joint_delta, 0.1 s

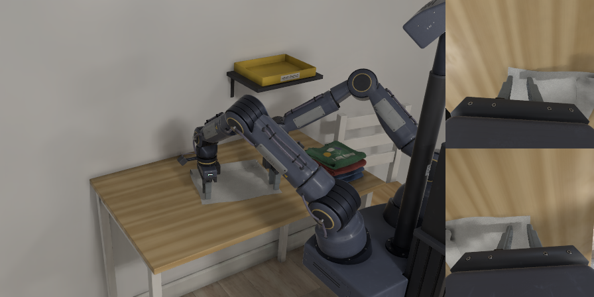R joints -25 62 13 78 -34 57 -22, 483 80 28, 0 0 -100, -98 22 0, 30. L joints 15 45 6 79 -29 56 -102, 549 323 29, 0 0 -100, 96 -29 0, 30. Torso joints 437. Base. Camera -737 1049 985, 75 -46 -47, -51 -86 2

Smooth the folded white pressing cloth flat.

R506508500498500492497500 L504508498502497489499500
